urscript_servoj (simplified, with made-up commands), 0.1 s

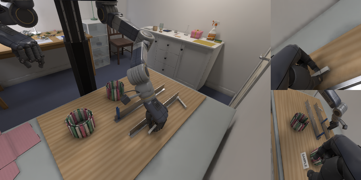R joints 68 93 -73 110 115 -71 -26, 404 -169 249, 0 0 -100, 36 93 0, 14, tips 15 26 124, 15 68 125, 7 44 74, -10 41 66, -21 39 59. L joints 21 71 -83 49 40 -64 63, 696 204 27, -4 -2 -100, -90 -44 4, 0, tips 15 -38 124, 16 -58 126, 6 -44 70, -10 -40 61, -21 -40 55. Torso joints 602. Base. Camera 942 -14 473, -70 36 -61, 42 90 4
right: servoj([1.1858, 1.6305, -1.2770, 1.9147, 2.0061, -1.2342, -0.4516])
right: rq_move(217)
right: set_thumb([0.015, 0.026, 0.124])
right: set_index([0.015, 0.068, 0.125])
right: set_middle([0.007, 0.044, 0.074])
right: set_ring([-0.010, 0.041, 0.066])
right: set_little([-0.021, 0.039, 0.059])
left: servoj([0.3635, 1.2365, -1.4452, 0.8517, 0.7021, -1.1167, 1.1011])
left: rq_move(255)
left: set_thumb([0.015, -0.038, 0.124])
left: set_index([0.016, -0.058, 0.126])
left: set_middle([0.006, -0.044, 0.070])
left: set_ring([-0.010, -0.040, 0.061])
left: set_little([-0.021, -0.040, 0.055])
set_torso([0.602])
set_base([0.000, 0.000, 0.0000])

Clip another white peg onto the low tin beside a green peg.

right: servoj([1.1866, 1.6307, -1.2765, 1.9159, 2.0062, -1.2341, -0.4512])
right: rq_move(216)
right: set_thumb([0.015, 0.027, 0.124])
right: set_index([0.014, 0.068, 0.125])
right: set_middle([0.006, 0.044, 0.074])
right: set_ring([-0.010, 0.041, 0.065])
left: servoj([0.3679, 1.2528, -1.4332, 0.8622, 0.7110, -1.1373, 1.0899])
left: set_thumb([0.016, -0.049, 0.120])
left: set_index([0.017, -0.047, 0.122])
left: set_middle([0.006, -0.044, 0.067])
left: set_ring([-0.010, -0.040, 0.058])
left: set_little([-0.021, -0.039, 0.054])
set_base([0.000, 0.000, -0.0002])
